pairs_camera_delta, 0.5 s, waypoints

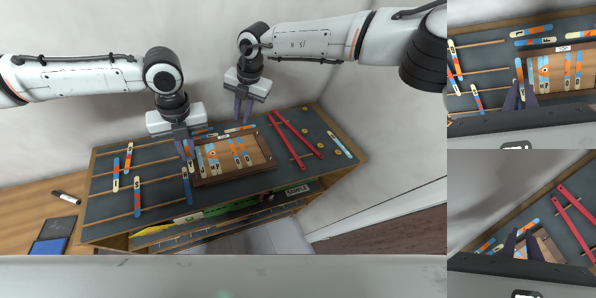R 64 -113 601, -2 50 87, 88 43 -22, 23. L -105 18 499, 0 59 81, 96 -23 17, 14. Base. Head 0 54. Camera 489, 0 -58 -81

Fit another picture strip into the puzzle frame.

R: position x=+2 y=+10 z=+5 rotation rx=-5.6 ry=+23.5 rz=+34.8 | L: position x=+90 y=-9 z=+22 rotation rx=+0.4 ry=+0.7 rz=+0.3 grip=-14 | base forward=+0 left=+0 turn_left=+0.0 | head pan=-0.2 tilt=-0.1
